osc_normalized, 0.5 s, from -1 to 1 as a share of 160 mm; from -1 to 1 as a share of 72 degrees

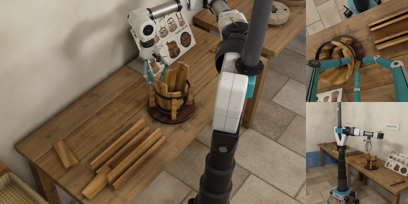R 357 -303 263, -15 -4 -99, 95 26 -16, 33, tips 0 -24 199, 20 11 199, -20 11 199. Base. Camera 15 982 1459, 19 -68 -71, -96 -26 0

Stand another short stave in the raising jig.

[0.000, 0.000, 0.000, 0.000, 0.000, 0.000, 0.62, 0.000, 0.000, 0.000, 0.000, 0.000, 0.000, 0.000, 0.000, 0.000, 0.140, 0.874, -0.110]
